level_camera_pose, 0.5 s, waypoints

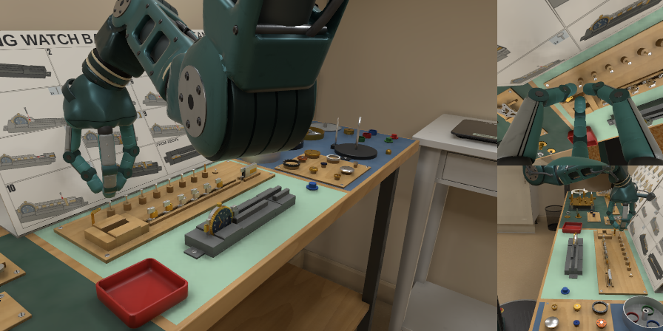R -200 236 540, 0 100 0, 100 0 -8, 13, tips 0 -15 152, 12 7 152, -13 8 152. Base. Camera 295, 1 35 94, 100 -3 0
R450559385500600500600500492013t500500500i500500500m500500500 B500500500

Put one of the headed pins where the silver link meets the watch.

R450565385500600500600500492014i501500500
